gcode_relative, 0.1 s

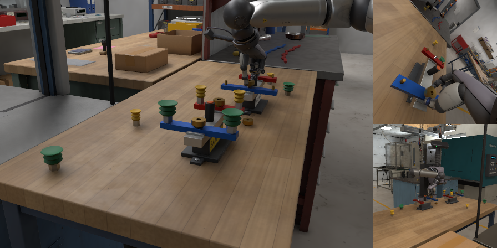R 368 -463 976, 0 2 -100, -44 -90 -1, 10, tips 11 24 104, 14 57 105, 5 36 56, -8 34 50. Base. Camera 288 456 1204, 25 -90 -37, -96 -27 2

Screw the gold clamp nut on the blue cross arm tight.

G91 G1 X0.2 Y-0.1 Z-0.6 A-0.1 B0.1 C-11.7 S0.0
M100 (thumb) 1.3 0.5 -0.2
